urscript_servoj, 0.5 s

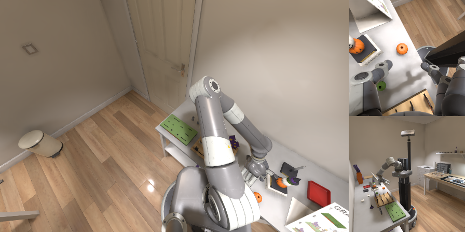R joints -29 69 -62 138 49 41 145, 227 -259 152, -44 -31 -85, -57 82 0, 74, tips 0 -50 176, 30 125 157, 0 48 178, -30 125 157. Torso joints 902. Base. Camera 10 176 961, 56 14 -81, 25 -97 0
servoj([-0.5012, 1.2011, -1.0785, 2.4095, 0.8630, 0.7131, 2.5322])
rq_move(130)
set_thumb([0.000, -0.050, 0.176])
set_index([0.030, 0.125, 0.157])
set_middle([0.000, 0.048, 0.178])
set_ring([-0.030, 0.125, 0.157])
set_torso([0.902])
set_base([0.000, 0.000, 0.0000])

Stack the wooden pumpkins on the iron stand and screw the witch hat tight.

servoj([-0.2296, 1.2250, -0.8751, 2.3744, 1.1736, 0.4274, 2.3100])
set_thumb([0.000, -0.051, 0.176])
set_ring([-0.030, 0.125, 0.156])
set_base([0.000, 0.000, -0.0005])
